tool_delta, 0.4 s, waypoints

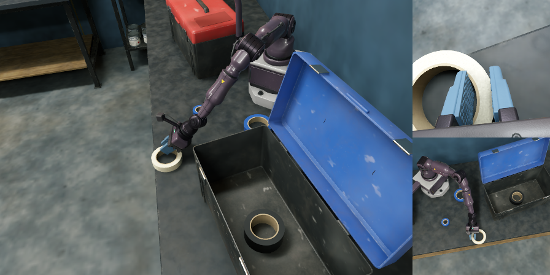R -220 863 828, -73 69 2, 2 0 100, 22. Camera 889, -6 70 71, 100 8 0

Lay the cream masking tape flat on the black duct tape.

R509500492500500500478
